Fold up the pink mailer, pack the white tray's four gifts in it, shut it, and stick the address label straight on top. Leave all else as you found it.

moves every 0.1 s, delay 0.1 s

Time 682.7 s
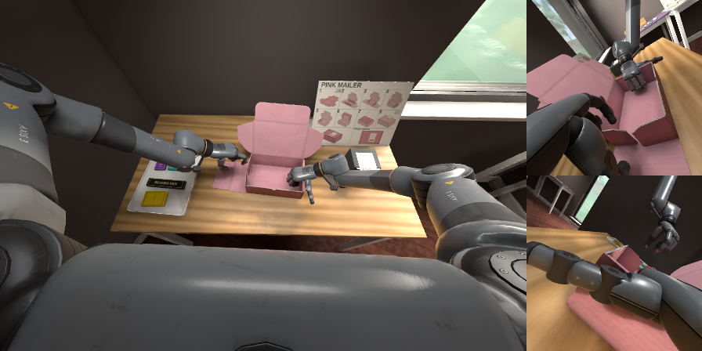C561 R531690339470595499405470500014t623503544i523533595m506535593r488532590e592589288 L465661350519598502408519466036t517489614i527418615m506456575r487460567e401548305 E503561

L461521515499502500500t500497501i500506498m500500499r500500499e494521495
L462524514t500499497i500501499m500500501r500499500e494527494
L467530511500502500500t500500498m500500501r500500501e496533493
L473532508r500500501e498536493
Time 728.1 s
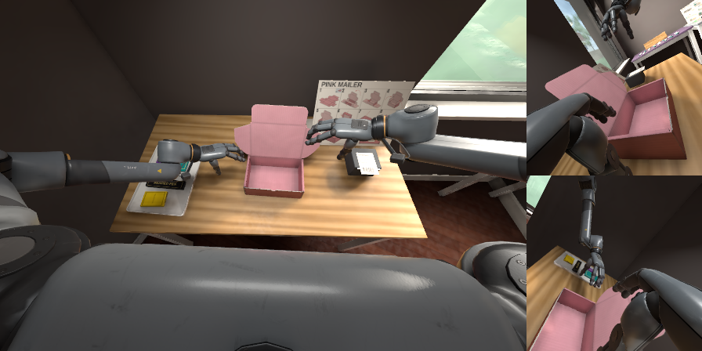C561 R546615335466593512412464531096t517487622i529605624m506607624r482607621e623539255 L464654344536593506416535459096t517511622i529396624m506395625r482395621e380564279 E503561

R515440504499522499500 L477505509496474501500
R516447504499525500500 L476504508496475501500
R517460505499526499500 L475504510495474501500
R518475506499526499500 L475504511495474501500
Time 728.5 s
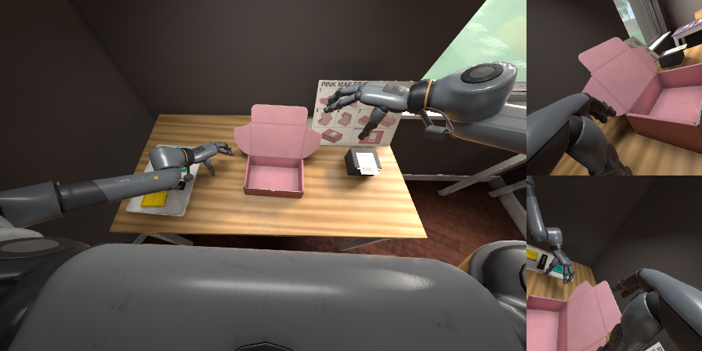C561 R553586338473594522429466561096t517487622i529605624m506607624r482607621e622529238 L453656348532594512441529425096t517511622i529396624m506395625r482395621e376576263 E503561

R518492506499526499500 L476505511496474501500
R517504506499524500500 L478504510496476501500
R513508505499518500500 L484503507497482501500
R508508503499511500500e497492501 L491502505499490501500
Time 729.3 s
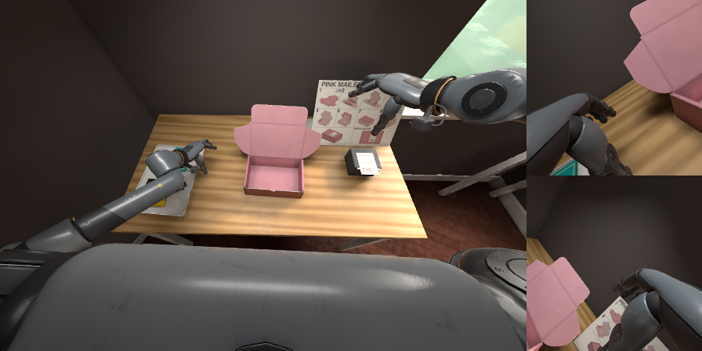C561 R563584341487594530465467588096t517487622i529605624m506607624r482607621e617520231 L439659354523596516482520404096t517511622i529396624m506395625r482395621e382594246 E503561

R500509500500504499500e486478509 L496500502500496500500
R501508501500504500500e486480509 L495501502499496500500
R502508501499504500500 L495501502499495501500
R503508501500505500500 L496501502499495501500
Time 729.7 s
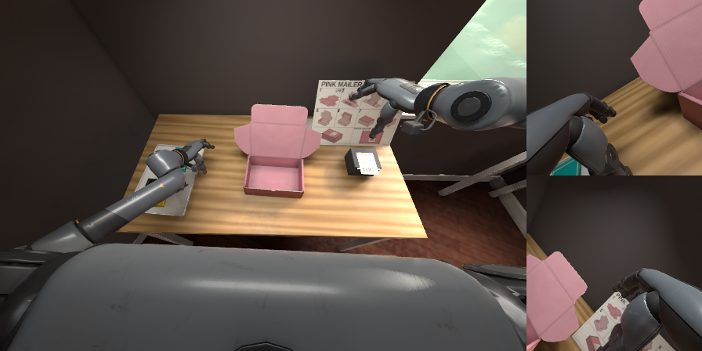C561 R564588341490595531472468590096t517487622i529605624m506607624r482607621e611510235 L437659355523596516490519402096t517511622i529396624m506395625r482395621e383596245 E503561

R503508501500505500500 L497501501499496500500
R505517501500507500500 L493501503498492500500
R507532503500512500500e476482535 L487503505497486500500
R509542504500515499500e479491544 L484503507497483500500
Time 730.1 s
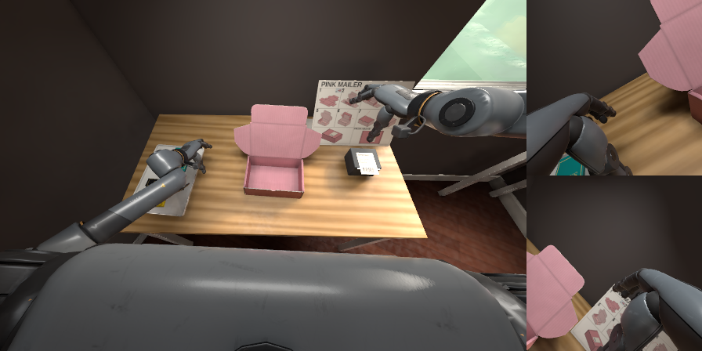C561 R566593342492595531480468593096t517487622i529605624m506607624r482607621e605503241 L435659356521596516498517401096t517511622i529396624m506395625r482395621e385599245 E503561

R507531503500511499500 L481504509496480501500
R504513501 L479504511495476501500
L478503510495475501500
R501499498500500500500 L478503510495474501500
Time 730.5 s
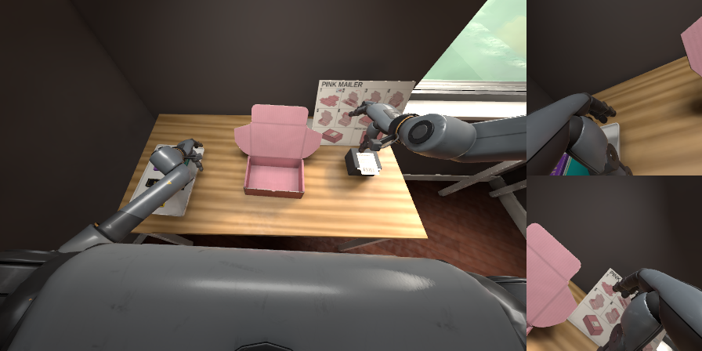C561 R569605343498595531493469595096t517487622i529605624m506607624r482607621e600501253 L427661359516597516528511405096t517511622i529396624m506395625r482395621e392606244 E503561

L477504510495474502500
L477505511495475502500e516509521
L477504512495475501500
L476504513495474501500
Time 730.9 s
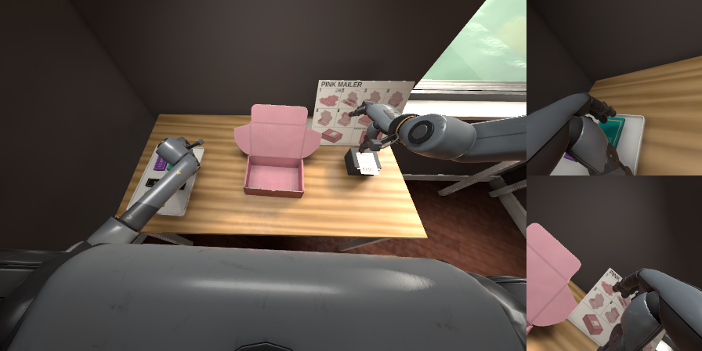C561 R569605343498595531493469595096t517487622i529605624m506607624r482607621e599501253 L418662363510599514558505419096t517511622i529396624m506395625r482395621e399612251 E503561

L477504512494474501500
L478504511494475501500
L477503511495475501500
L476504511495475501500
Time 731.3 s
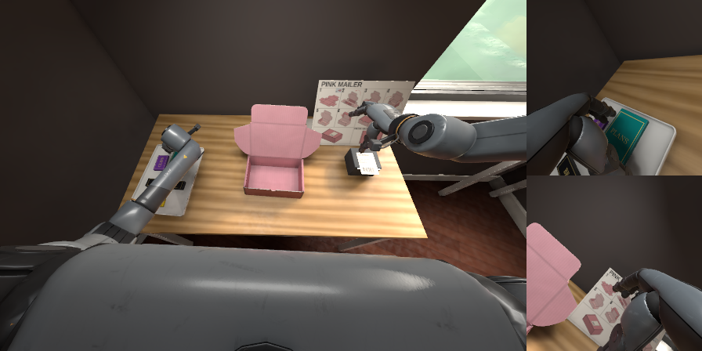C561 R569605343498595531493469595096t517487622i529605624m506607624r482607621e599501253 L406665369505600507587499450096t517511622i529396624m506395625r482395621e407613263 E503561

L476504512494475501500
L478504512495475502500
L486502507497483502500
L494500502
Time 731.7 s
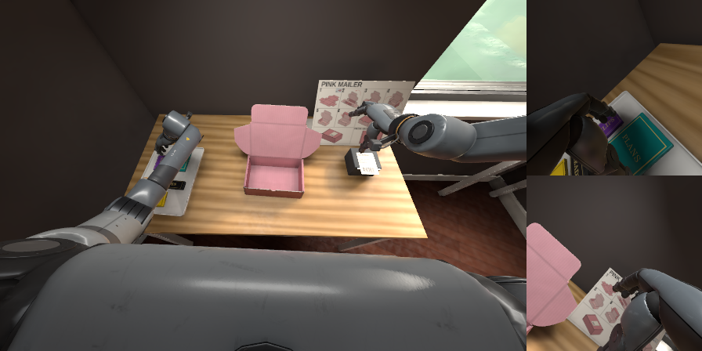C561 R569605343498595531493469595096t517487622i529605624m506607624r482607621e599501253 L396666373502600501599498486096t517511622i529396624m506395625r482395621e416610278 E503561

hold
hold
L500500500500500500500
hold
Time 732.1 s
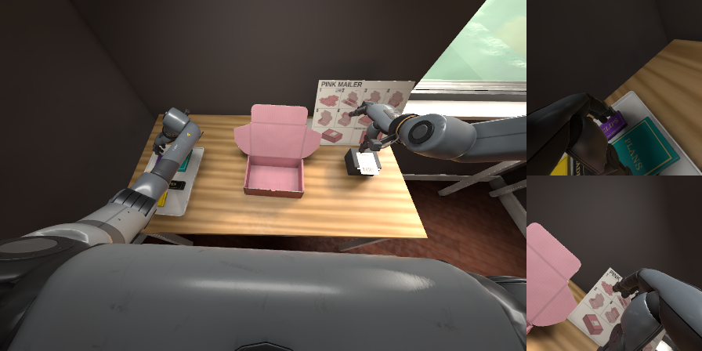C561 R569605343498595531493469595096t517487622i529605624m506607624r482607621e599501253 L394667374502600500600498492096t517511622i529396624m506395625r482395621e417609281 E503561

hold
R500500501
hold
R500500500
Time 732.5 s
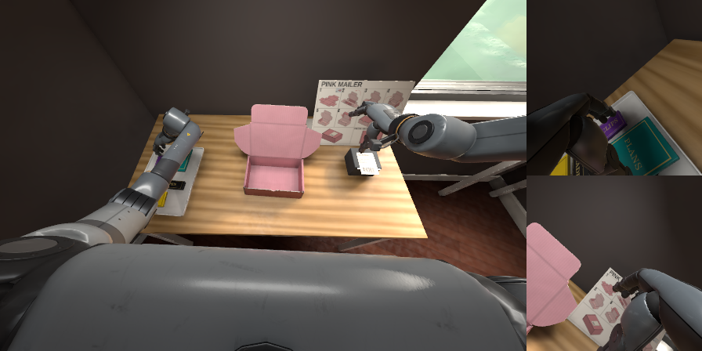C561 R569605343498595531493469595096t517487622i529605624m506607624r482607621e599501253 L394667374502600500600498492096t517511622i529396624m506395625r482395621e417609281 E503561

hold
hold
hold
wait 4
L509514498
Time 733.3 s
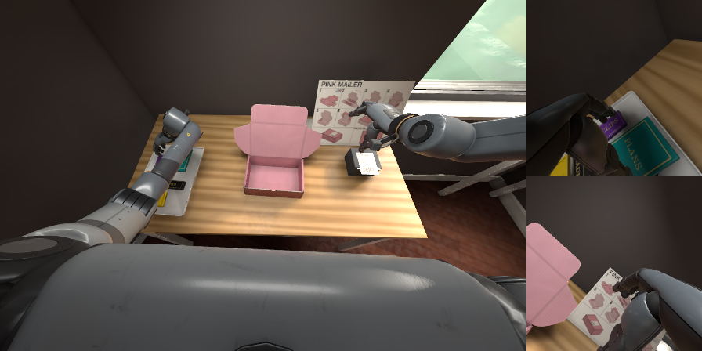C561 R569605343498595531493469595096t517487622i529605624m506607624r482607621e599501253 L394667374502600500600498492096t517511622i529396624m506395625r482395621e417609281 E503561

L517527496
L517528496
L510520498
L505515499
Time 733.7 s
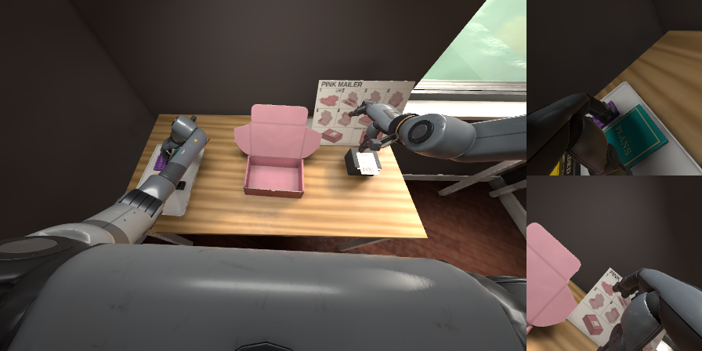C561 R569605343498595531493469595096t517487622i529605624m506607624r482607621e599501253 L399675373502600500600498492096t517511622i529396624m506395625r482395621e421610281 E503561

L501512500
L500511500
L500510499
L501507499
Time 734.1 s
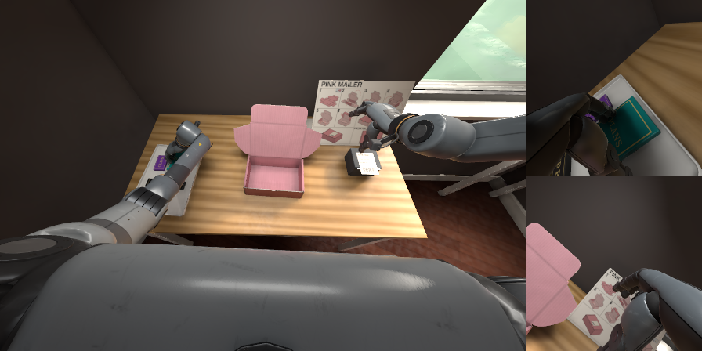C561 R569605343498595531493469595096t517487622i529605624m506607624r482607621e599501253 L400681373501600500600499492096t517511622i529396624m506395624r482395621e423610282 E503561

hold
hold
Lm500502501
Lm500502501
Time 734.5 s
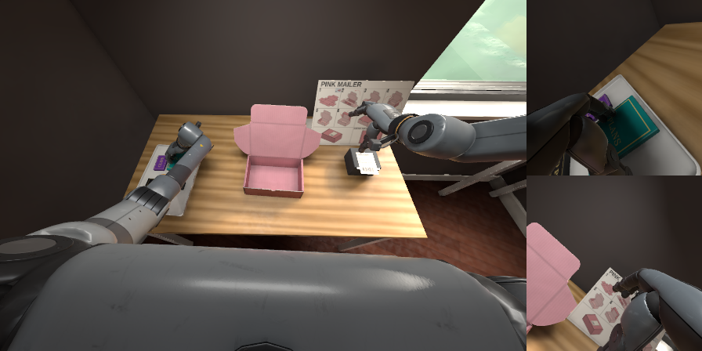C561 R569605343498595531493469595096t517487622i529605624m506607624r482607621e599501254 L400681373500600500600500492096t517511622i529396624m506393624r482395621e423610283 E503561

Lm500502501
L501505499
L505504499m500503502e498500499
L510503499
L513503499m500506502
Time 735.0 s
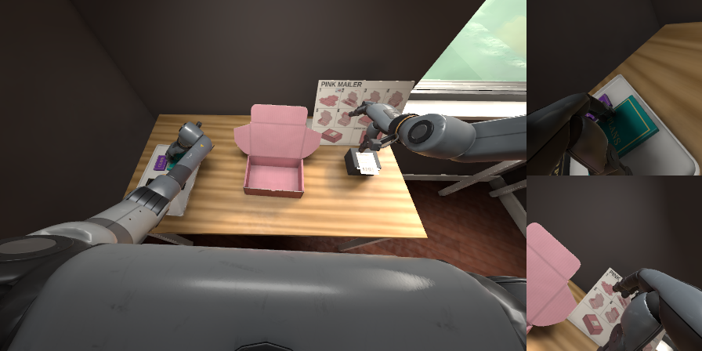C561 R569605343498595531493469595096t517487622i529605624m506607624r482607621e599501254 L401681373500600500600500492096t517511622i529396624m506392624r482395621e423610283 E503561

L510498498m500508502
L502487499m500509502
L491477501m500506501
L481473502m500499499
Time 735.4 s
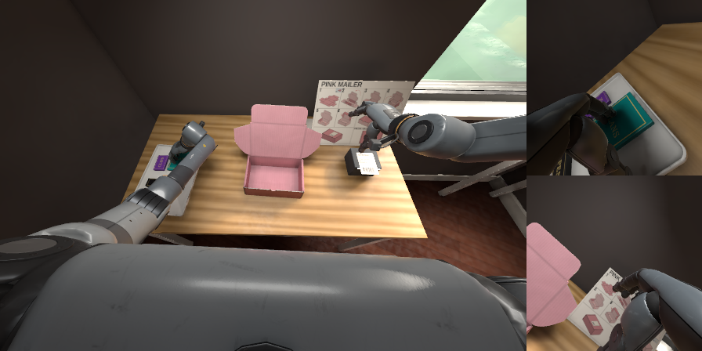C561 R569605343498595531493469595096t517487622i529605624m506607624r482607621e599501253 L405679372501600500600499492096t517511622i529396624m506397626r482395621e423611281 E503561

L480479501m500497499
L488489500m500496499
hold
hold
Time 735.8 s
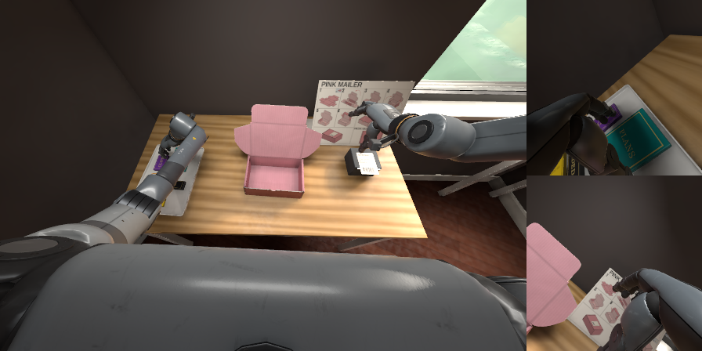C561 R569605343498595531493469595096t517487622i529605624m506607624r482607621e600501253 L398670373502600500600498492096t517511622i529396624m506396625r482395621e419610280 E503561

hold
hold
hold
hold
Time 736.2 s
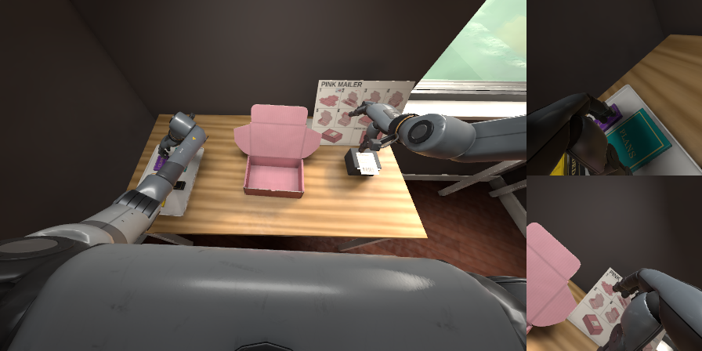C561 R569605343498595531493469595096t517487622i529605624m506607624r482607621e599501253 L398670373502600500600498492096t517511622i529396624m506395625r482395621e419610280 E503561

hold
hold
L492514500
L486526501
L489526501
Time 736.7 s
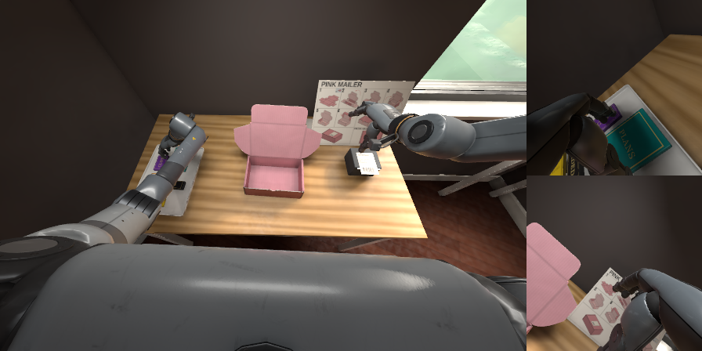C561 R569605343498595531493469595096t517487622i529605624m506607624r482607621e599501253 L397673373502600500600498492096t517511622i529396624m506395625r482395621e419610281 E503561

L497518501
L503512499500499500500
L505508499
L504507500
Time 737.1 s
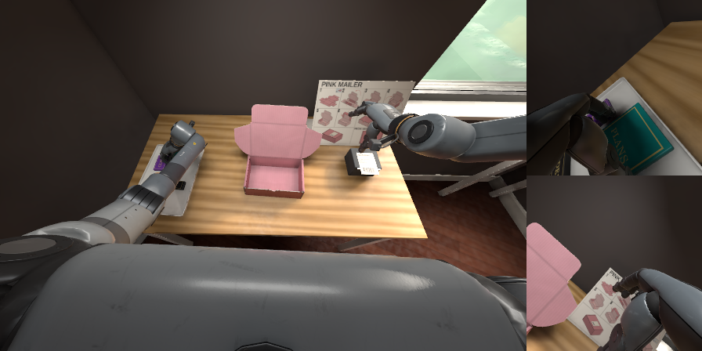C561 R569605343498595531493469595096t517487622i529605624m506607624r482607621e600501253 L395682373502600499600498493096t517511622i529396624m506395625r482395621e422609283 E503561

L502507500
L501504500
hold
hold
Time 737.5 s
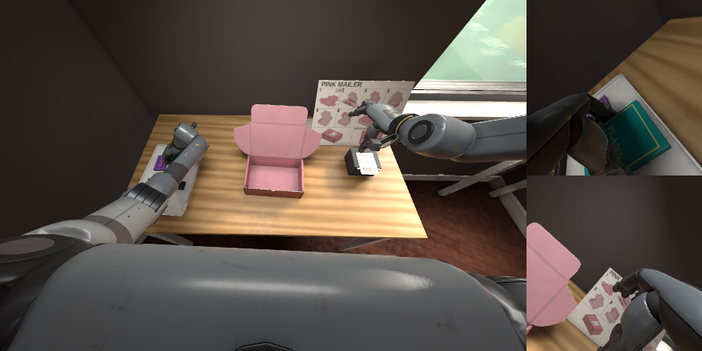C561 R569605343498595531493469595096t517487622i529605624m506607624r482607621e599501254 L396684373501600500600499493096t517511622i529396624m506394625r482395621e423609285 E503561

L501502499
hold
Lm500501500
hold
Lt500493501m500506500r500505500
L500502500m500511500r501511500
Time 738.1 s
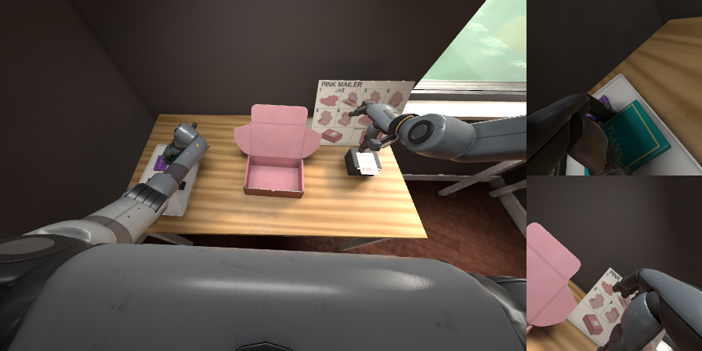C561 R569605343498595531493469595096t517487622i529605624m506607624r482607621e599501253 L396684373501600500600499493096t517511622i529396624m506394624r482395621e423609284 E503561

Lm500511500r500505500
Lt500499501m500506501
Li500502501m500501501r500501500
Lt500491503i500506502m500503501r500503501
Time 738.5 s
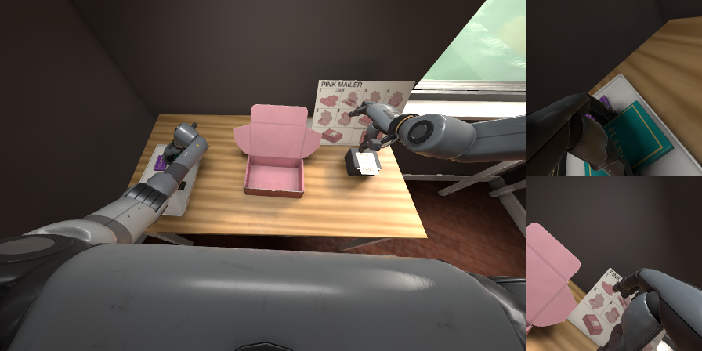C561 R569605343498595531493469595096t517487622i529605624m506607624r482607621e599501254 L396684373501600500600499493091t517507623i529396624m506401624r483401621e423609285 E503561

Lt500483503i499510503m500506501r500504501
Lt500481503i499510503m500508501
Lt500481502i500509502m500509500
hold
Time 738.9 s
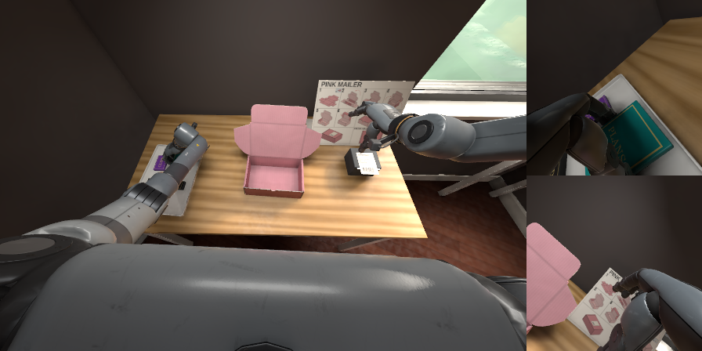C561 R569605343498595531493469595096t517487622i529605624m506607624r482607621e599501254 L396684374501600500600499493086t517504625i528401626m506401625r483402621e423609285 E503561

hold
hold
L501501499
L501497499
L500490499
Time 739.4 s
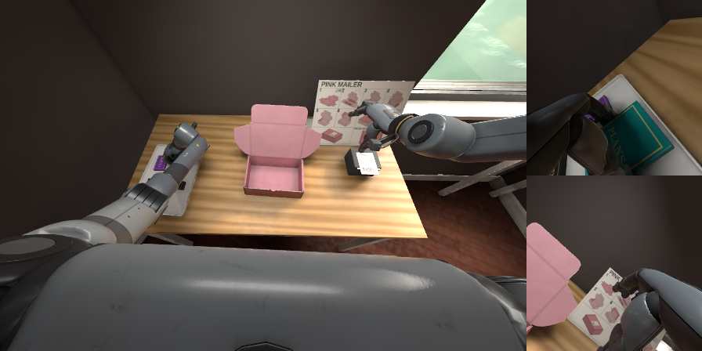C561 R569605343498595531493469595096t517487622i529605624m506607624r482607621e599501253 L396683373501600500600499493086t517504624i528402626m506402624r483402621e423609284 E503561

L499481500
L505474497500505500500e484504485
L518470487500516500500e477511467
L531469477500524499500e476514456
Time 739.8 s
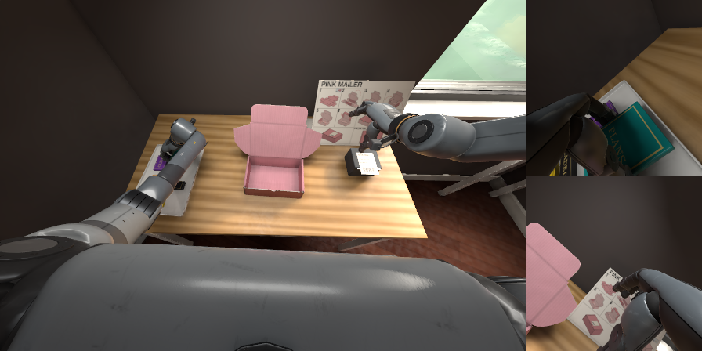C561 R569605343498595531493469595096t517487622i529605624m506607624r482607621e599501253 L398675372501600500599499487086t517505624i528402626m506403624r483402621e419610280 E503561

L541469472500527499500
L549473470500527500500
L555477471500526500500
L560481472499525499500e494504475
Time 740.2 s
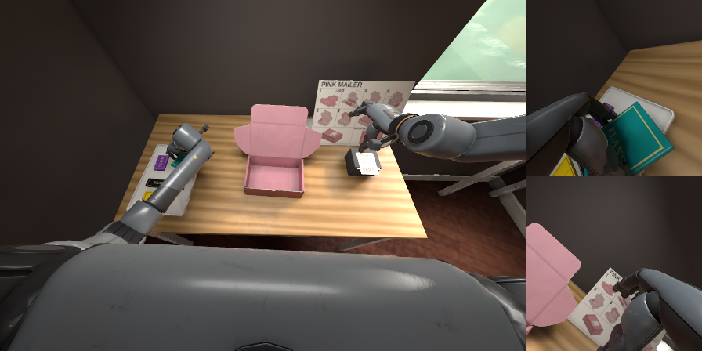C561 R569605343498595531493469595096t517487622i529605624m506607624r482607621e600501254 L416663360501600500587499450086t517505624i528402626m506403624r483402621e411615262 E503561

L561483474499524499500e496502483
L561486475499522499500e500503489
L564489476499522499500e505504494
L566492479500522500500e508504500
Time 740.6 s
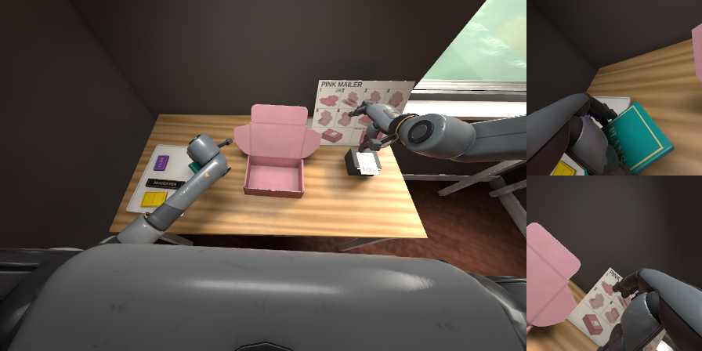C561 R569605343498595531493469595096t517487622i529605624m506607624r482607621e599501253 L439657350501600499568498427086t517505624i528402626m506403624r483402621e409617254 E503561

L567494482500522500500e511504505
L566496486500522499500e515504510
L568499489499522499500e518504515
L568502493499522499500e521503519
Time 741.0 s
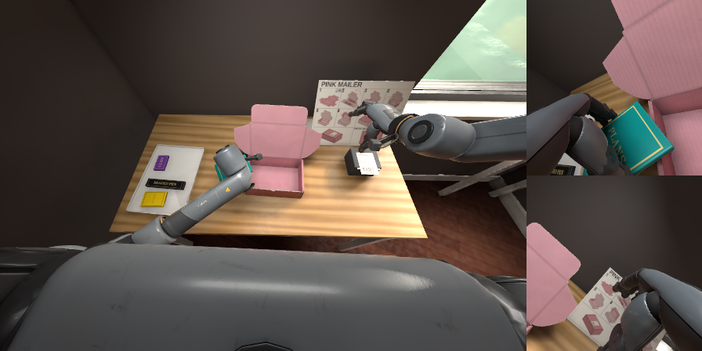C561 R569605343498595531493469595096t517487622i529605624m506607624r482607621e599501253 L471654341500600499537499407086t517505624i528402626m506403624r483402621e414619255 E503561

L567504497500522499500e524502522
L567507503500522499500e527500525
L566511509500523499500e529497529
L553510511500519499500
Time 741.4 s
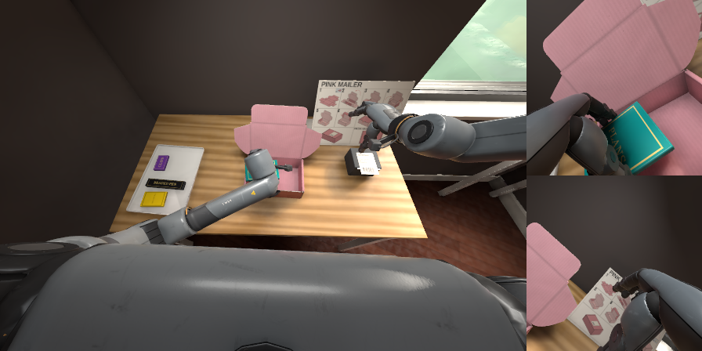C561 R569605343498595531493469595096t517487622i529605624m506607624r482607621e599501254 L500657341499600498505498400086t517505624i528402626m506403624r483402621e424619265 E503561

L528506507500510499500
hold
hold
hold
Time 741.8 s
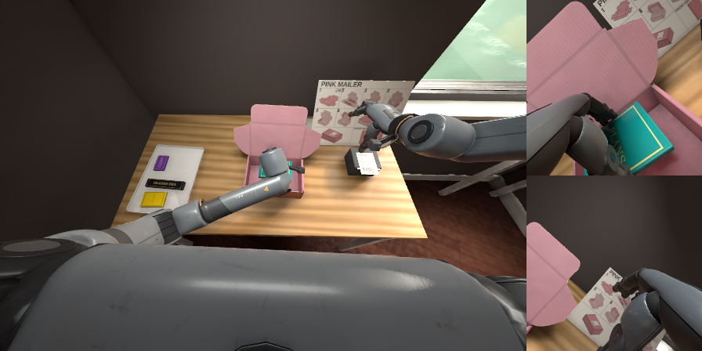C561 R569605343498595531493469595096t517487622i529605624m506607624r482607621e599501253 L510659343499600498491498400086t517505624i528402626m506403624r483402621e431618271 E503561

hold
hold
L500500501
L500500501
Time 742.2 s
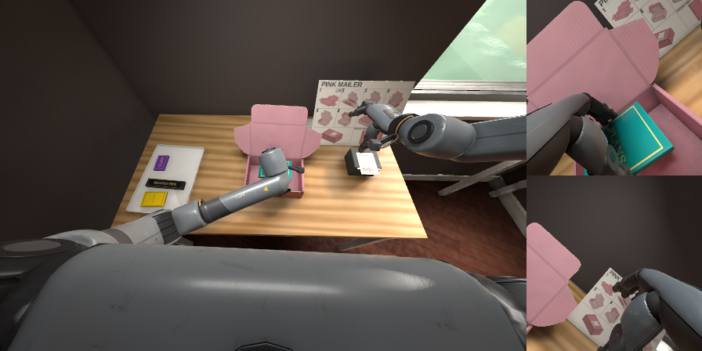C561 R569605343498595531493469595096t517487622i529605624m506607624r482607621e599501253 L510659343500600498491498400086t517505624i528402626m506403624r483402621e431618271 E503561

hold
Lt502481503i500507502r500503500
hold
hold
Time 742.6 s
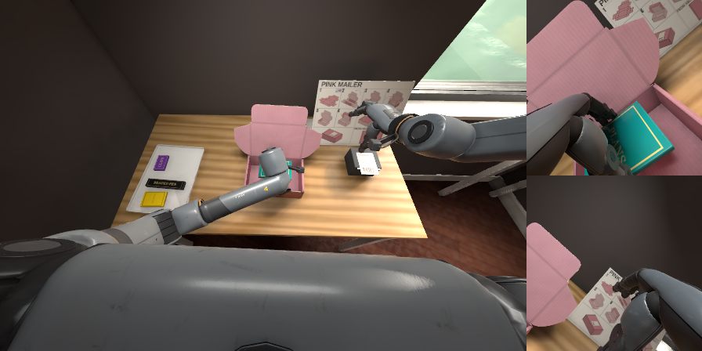C561 R569605343498595531493469595096t517487622i529605624m506607624r482607621e600501253 L510659343500600498492498400086t517505624i528402626m506403624r483403621e431618272 E503561

Li500507501r500504501
hold
Lt500482502i500507501r500504500
Li500507502r499503500
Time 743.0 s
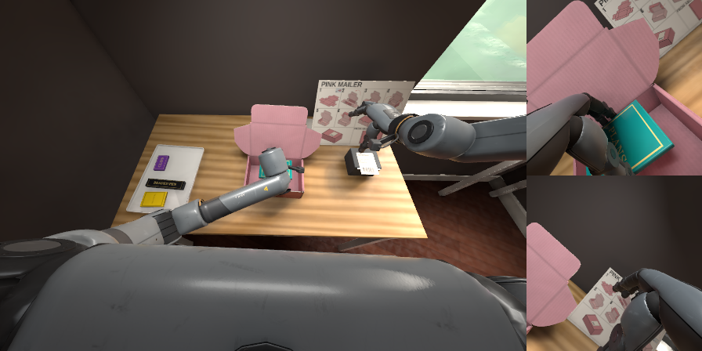C561 R569605343498595531493469595096t517487622i529605624m506607624r482607621e599501253 L510659343500600498492498400086t518504624i528402626m506403624r483403621e431618271 E503561

hold
L500504500
L500523501
L501541501500499500500t499482502i500508501r500504501
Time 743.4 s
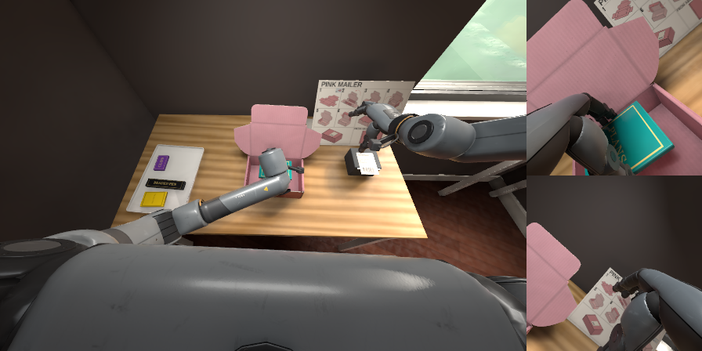C561 R569605343498595531493469595096t517487622i529605624m506607624r482607621e599501253 L510661344500600498492498400086t518504624i528402626m506403624r483403621e431618271 E503561

L500547500i500508501r500504501
L500542499t499482502i501507501r500504501e505502497
L500535498i501506502r500503500e504501499
L500525499i501506502r499503500
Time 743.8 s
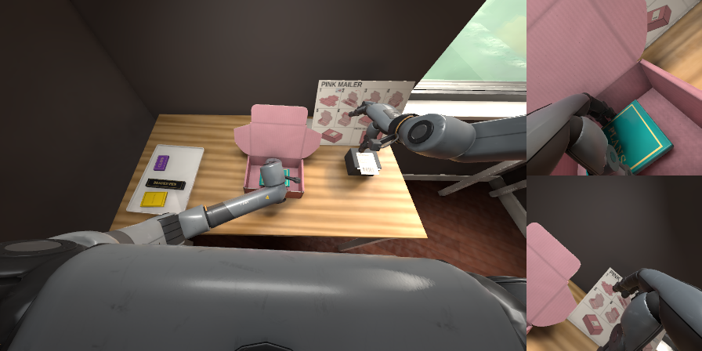C561 R569605343498595531493469595096t517487622i529605624m506607624r482607621e599501253 L510680344499600498492498400086t517504624i528402626m506403624r483403622e434619270 E503561

L500513500i501507502r499503500
Li501508502r500504501
Li501507502m500507501r500504501
Li501507502r500504501
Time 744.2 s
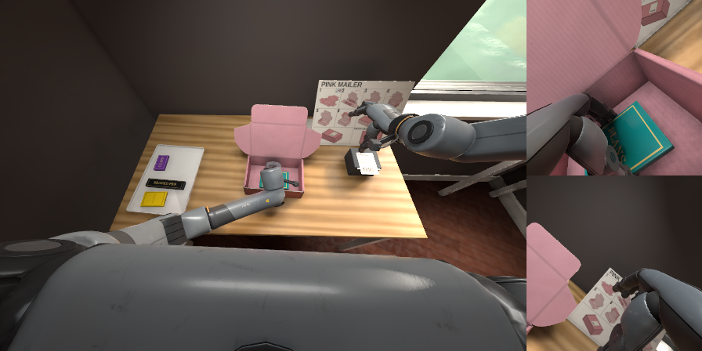C561 R569605343498595531493469595096t517487622i529605624m506607624r482607621e599501254 L510684344500600499492499400086t517505624i528402626m506403624r483403621e435620270 E503561

Li501507502r499503500
Li501507501r499503500
Li501507501r499503500
Li501507501r499503500
Li501506501m500506500r499503500
Li501506501r499503500
Li501506501r499504501
Li501506501r499504501
Li501506501r499504501
Li501506501r499503500
Li501506501r499503500
Lt500481503i501506501r499503500
Li501506501r499503501
Li501506501r499503501
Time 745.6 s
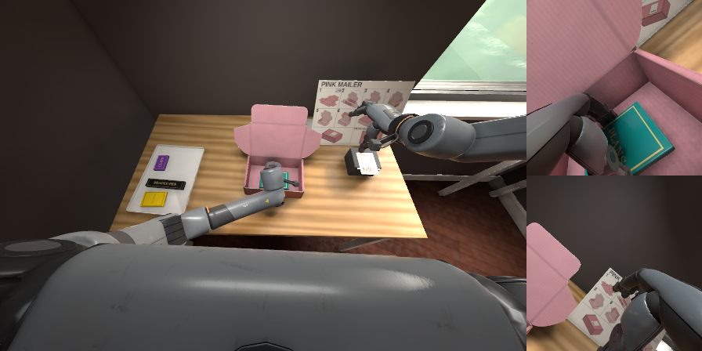C561 R569605343498595531493469595096t517487622i529605624m506607624r482607621e599501254 L510684344500600499493499400086t517506624i528403626m506404625r483404621e435620269 E503561

Li501506501r499503500
Li501506501r499502500
Li501506501r499502500
Li501506501r499503500
Li501506501r499503500
Li501506501r499504501
L500500500500500500500t501481503i501506501r499504501
Li501506501r499504501
Li501505501r499502500
